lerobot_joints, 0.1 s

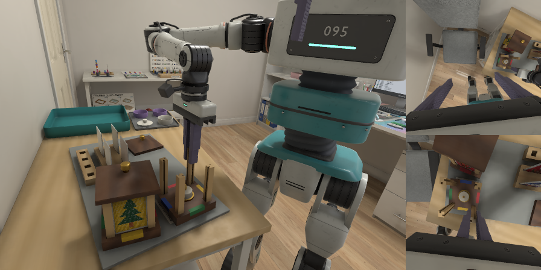R joints 77 62 -89 127 -101 85 85, 351 -243 121, 0 0 -100, -33 -94 0, 15. L joints 132 16 -103 78 -50 98 -120, 436 60 442, 0 0 -100, 0 -100 0, 128. Torso joints 399. Base. Camera 785 76 428, -76 -50 -40, -57 82 7
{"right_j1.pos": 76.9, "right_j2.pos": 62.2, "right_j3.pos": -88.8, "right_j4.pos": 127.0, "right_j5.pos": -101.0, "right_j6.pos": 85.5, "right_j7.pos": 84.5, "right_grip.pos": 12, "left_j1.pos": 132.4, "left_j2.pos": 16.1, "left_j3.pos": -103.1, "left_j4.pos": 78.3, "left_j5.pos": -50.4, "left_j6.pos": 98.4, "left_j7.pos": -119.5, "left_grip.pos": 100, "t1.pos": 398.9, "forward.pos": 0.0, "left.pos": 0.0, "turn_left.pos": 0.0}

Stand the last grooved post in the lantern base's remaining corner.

{"right_j1.pos": 76.3, "right_j2.pos": 62.1, "right_j3.pos": -89.2, "right_j4.pos": 126.8, "right_j5.pos": -101.8, "right_j6.pos": 84.9, "right_j7.pos": 84.5, "right_grip.pos": 0, "left_j1.pos": 132.4, "left_j2.pos": 16.1, "left_j3.pos": -103.1, "left_j4.pos": 78.3, "left_j5.pos": -50.4, "left_j6.pos": 98.4, "left_j7.pos": -119.5, "left_grip.pos": 100, "t1.pos": 398.9, "forward.pos": 0.0, "left.pos": 0.0, "turn_left.pos": 0.0}
